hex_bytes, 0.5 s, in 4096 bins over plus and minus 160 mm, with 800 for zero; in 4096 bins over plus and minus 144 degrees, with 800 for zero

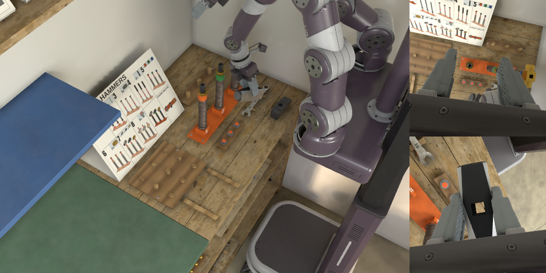R 172 1201 1159, 31 94 -11, 61 -29 -74, 37. L -3 859 1165, -44 86 27, 52 0 86, 54. Base. Camera 1452, 1 79 62, 100 -1 0

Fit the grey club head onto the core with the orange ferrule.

6E86CB4979798C6511FFF8007FB8028008008006D4800800800
